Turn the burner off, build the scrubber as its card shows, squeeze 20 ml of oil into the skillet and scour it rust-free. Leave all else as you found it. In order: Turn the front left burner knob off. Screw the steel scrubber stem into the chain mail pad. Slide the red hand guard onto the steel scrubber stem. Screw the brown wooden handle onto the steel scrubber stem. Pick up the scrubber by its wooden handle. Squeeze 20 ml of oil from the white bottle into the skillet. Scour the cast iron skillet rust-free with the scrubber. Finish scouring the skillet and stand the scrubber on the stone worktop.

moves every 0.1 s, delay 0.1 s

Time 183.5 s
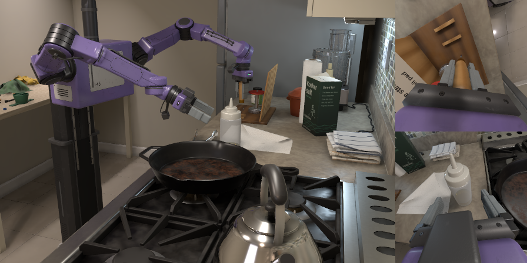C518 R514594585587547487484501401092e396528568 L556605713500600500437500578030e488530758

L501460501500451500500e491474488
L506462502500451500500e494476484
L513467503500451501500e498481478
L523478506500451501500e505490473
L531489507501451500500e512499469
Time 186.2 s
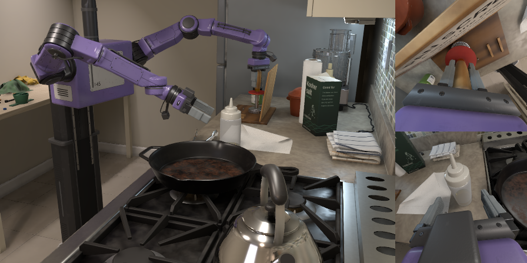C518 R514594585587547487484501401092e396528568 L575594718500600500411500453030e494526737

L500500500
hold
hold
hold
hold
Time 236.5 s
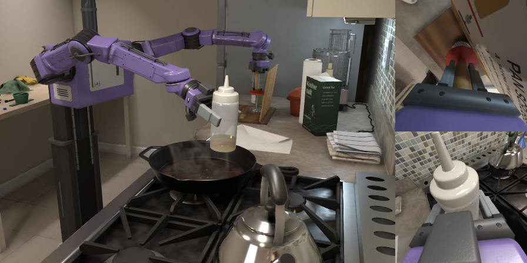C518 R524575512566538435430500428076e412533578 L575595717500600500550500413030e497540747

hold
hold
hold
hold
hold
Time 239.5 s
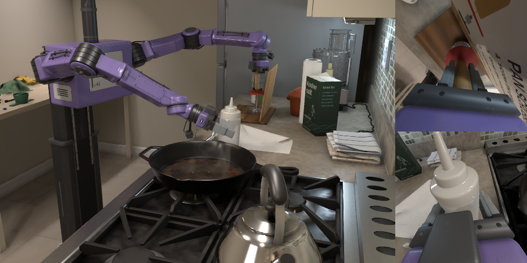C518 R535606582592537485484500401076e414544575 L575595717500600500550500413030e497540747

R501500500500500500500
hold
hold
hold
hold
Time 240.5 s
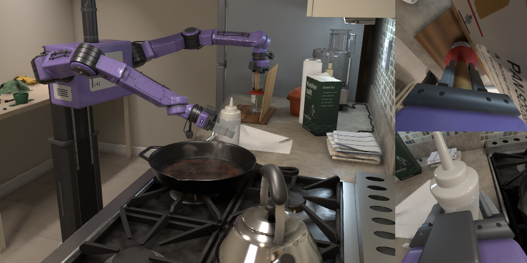C518 R535606582592537485484500401076e414544575 L575595717500600500550500413030e497540747

R488495502500500501500 L493460498500508500500
R475488504500500502500 L484450492500514499500
R460480505500500503500 L468453486500519499500
R450474507501500504500 L455462481500522500500
R444470508501500504500 L446475478500523500500
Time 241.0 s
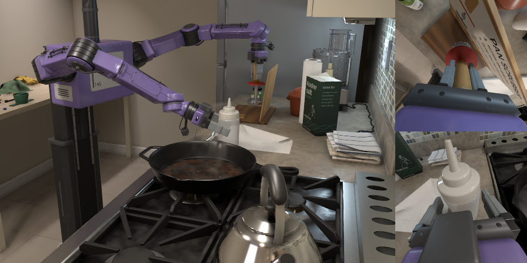C518 R529603583591539485484500401094e410538573 L571582716500600500538500408030e495535749

R442468509501500505500 L443483476499524501500e484500533
R442467508501500505500e451457494 L441488474499524501500
R442466507501500505500 L440489473499524501500
R444467505500500504500 L439489473500523500500
R447468505500500504500 L439489473500523500500
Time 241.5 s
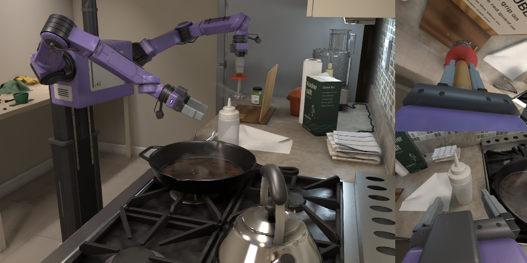C518 R506590587589544486484500401094e392520570 L549574706500600500506500400030e488533762

R455473505500500504500 L439489474500523500500
R464478504501500503500 L440489474500523501500
R478487503 L443490475500523501500
R489494501 L447491477500521501500
R496499500500500501500 L455493480500518500500
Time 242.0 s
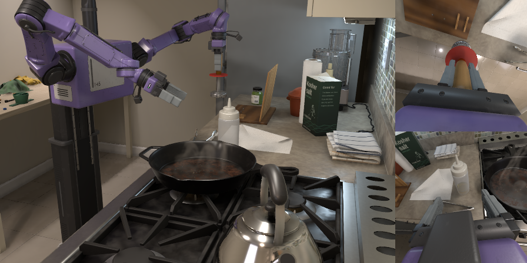C518 R489580589587548486484500401094e374508573 L524570696500600500474500403030e485532767

L464494484499514500500
L477496490
L488497495
L496498499500502501500
hold
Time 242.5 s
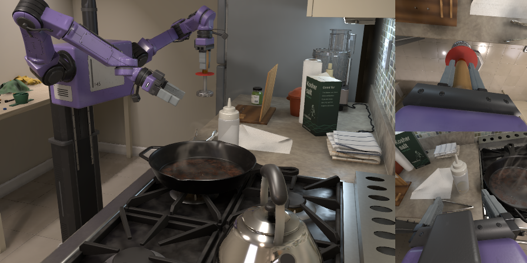C518 R488579589586549486484500401094e373507573 L511568690500600500457500410030e483531767

hold
L499499499500500500500
hold
L499499500
R498499499
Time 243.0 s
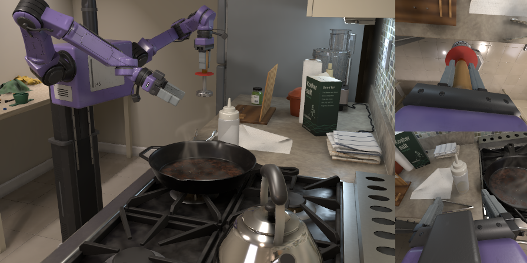C518 R488579589586549486484500401094e373507573 L511568689500600500456500410030e483530767

hold
hold
hold
hold
B500500498
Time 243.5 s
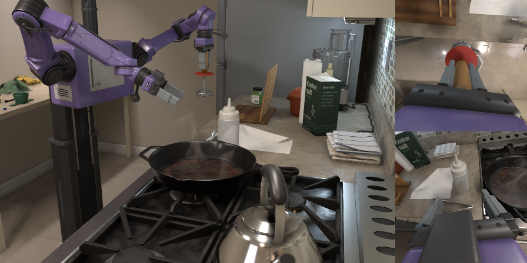C518 R487579588586549486484500401094e373507573 L511568690500600500456500410030e483530767

B503500493
B506500483
R500500499 B510500472
R500501497 L501500497 B513500461
B516499452
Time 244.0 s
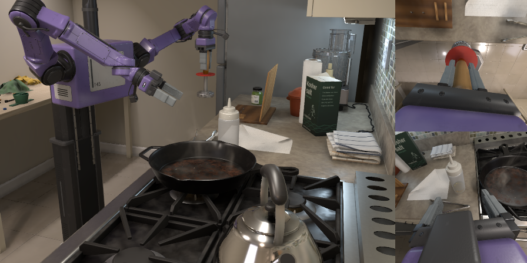C518 R485579583586549482480500402094e370507573 L512568683500600500452500412030e489530761

L500499497 B519499443
R498500499 B522499436
B524498431
R499500499 B526498425
L499499499 B527498421
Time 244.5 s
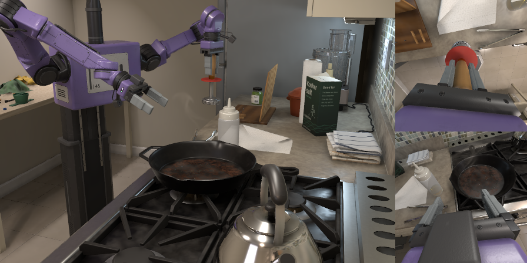C518 R469579557580549465460500408094e354507571 L517568649500600500435500424030e510530730

B528498419
R498499499 L498499499 B529498416
B529498416
B529498417
R499500500 B528498420
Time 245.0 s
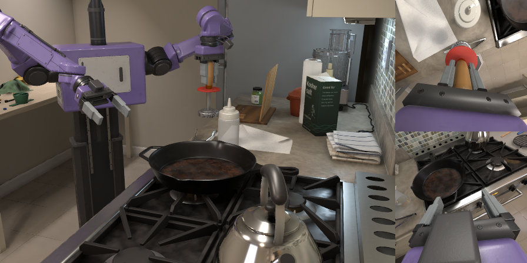C518 R438579527566549443435500424094e332507574 L511568600499600500415500447030e529530680

B526498424
B524498429
L500498502 B522498436
R500499502 B520499444
B517499453
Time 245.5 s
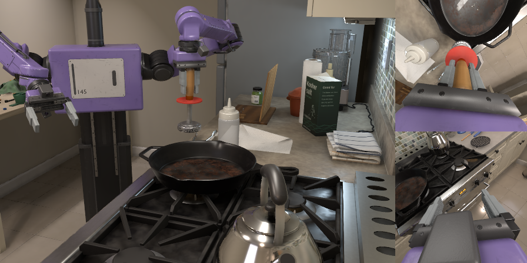C518 R403579508549549427417500444094e315507583 L494568559500600500404500471030e532530632

L501499502 B514499461
R501499501 B510499469
R501499501 B507499480
B503499491
R502499502 L501498503
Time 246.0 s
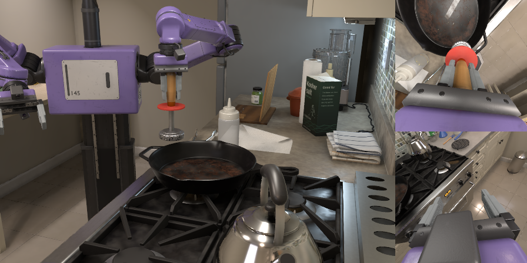C518 R385579503539549422410500456094e307507588 L482568542500600500401500484030e529530609

hold
hold
L500499500
hold
hold
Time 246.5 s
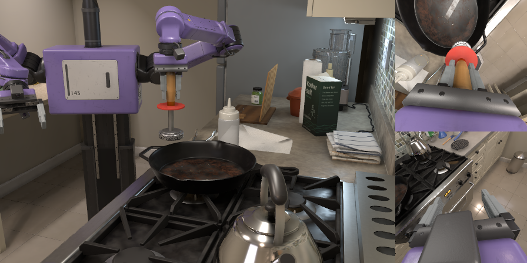C518 R386579503538549421410500456094e307507588 L482568542500600500401500484030e529530609

hold
hold
L513498494 B500500500
L526497487
L542497478
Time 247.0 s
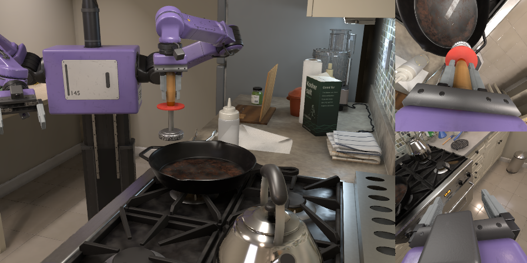C518 R385579503538549421410500456094e307507588 L482568541500600500401500485030e529530609

L551499474
L554509472
L550522475
L536537482
L521546489
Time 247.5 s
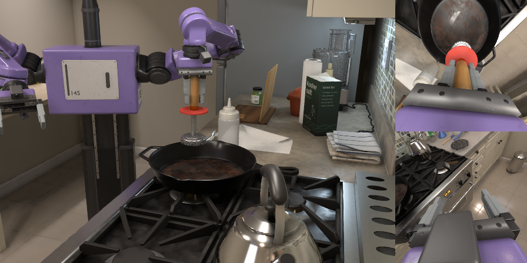C518 R385579503538549421410500456094e307507588 L501570531499600501401499484030e530534608

L509545496
L502539499
L500529501
L499521501
L499512501
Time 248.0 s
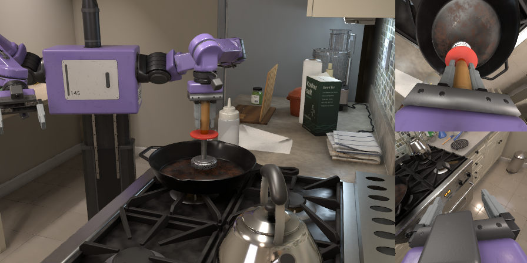C518 R385579503538549421410500456094e307507588 L507587528500600500401500484030e533541608

hold
hold
hold
hold
L501504499
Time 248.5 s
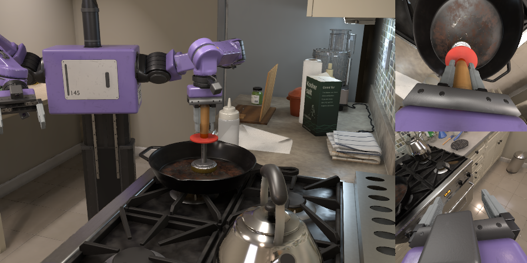C518 R385579503538549421410500456094e307507588 L507589529500600500401500485030e533541608

L512504488
L528504471
L525504453
L507505441
L475505451
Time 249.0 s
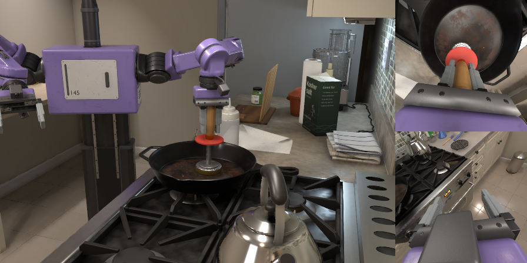C518 R385579504538548421410500456094e307507588 L512589522499600500401499485030e531539603

L449505473
L445506508
L459505540
L493504554
L526504552
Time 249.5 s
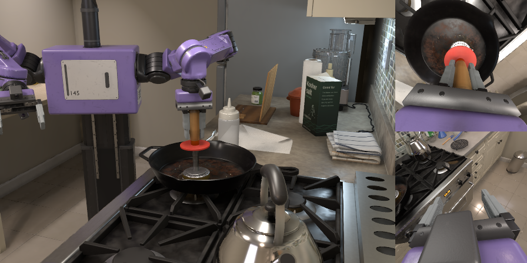C518 R385579503538549421410500456094e307507588 L498589514501600499401501484031e524534595

L548505526
L556506493
L539505463
L511504444
L477504451
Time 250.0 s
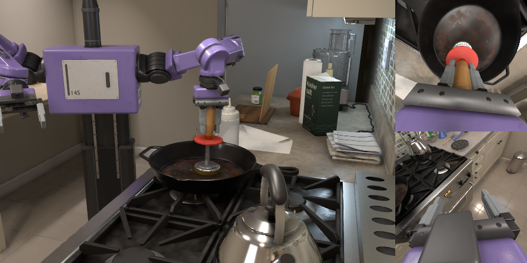C518 R385579504538548421410500456094e307507588 L512589522498600500401498484031e530538603

L450505471
L446505506
L458505538
L490504553
L523503552
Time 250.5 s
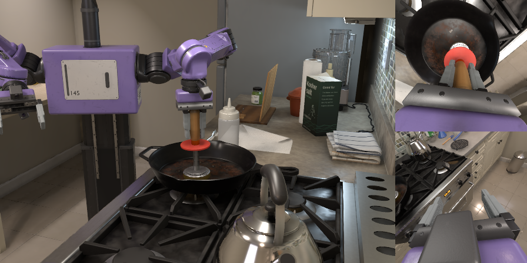C518 R385579503538549421410500456094e307507588 L498589514501600499401501484031e524532595

L547504528
L556504495
L540504464
L513504445
L478504450
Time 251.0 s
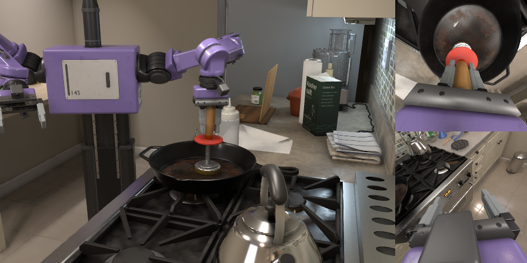C518 R385579503538548421410500456094e307507588 L512589522499600500401499484030e530536604

L451504469
L446505504
L457504536
L488503553
L521503554
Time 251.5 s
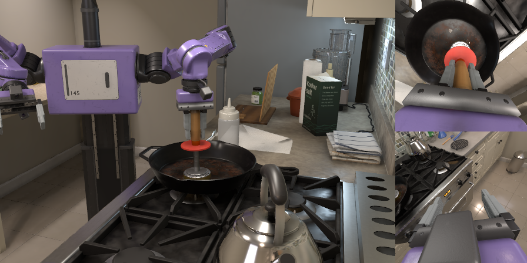C518 R385579503538549421410500456094e307507588 L498589514501600499401501484031e523530595

L545504530
L556504498
L541504466
L515504445
L480505449
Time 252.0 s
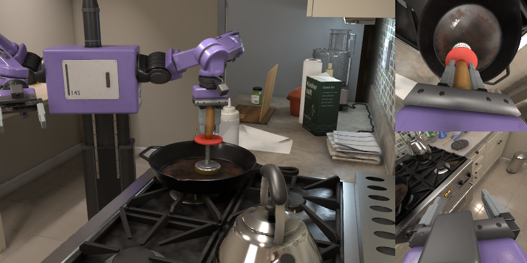C518 R385579504538548421410500456094e307507588 L512589523499600500401499484030e529534604

L452505466
L446505501
L455505534
L485504552
L518504555
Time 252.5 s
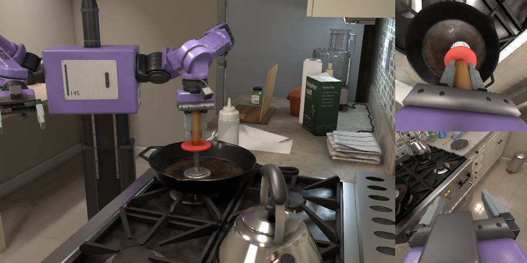C518 R385579503538549421410500456094e307507588 L499589513501600499401501484030e522528595

L544504532
L557505501
L543505468
L518504446
L482505448
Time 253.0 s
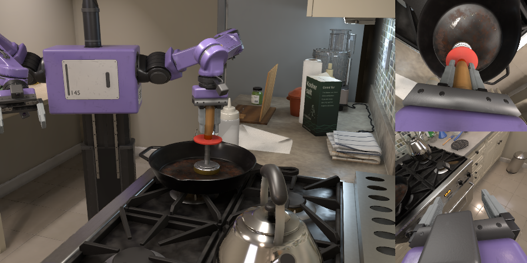C518 R385579504538548421410500456094e307507588 L512589523499600500401499484030e529533604

L454505465
L446505499
L454505532
L483504551
L516503555
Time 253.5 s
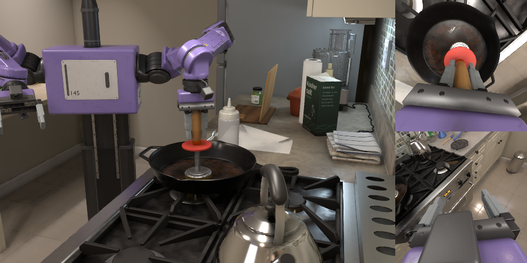C518 R385579503538549421410500456094e307507588 L499589513501600499401501484031e521527595

L542504534
L556505503
L544505470
L520504447
L485504448
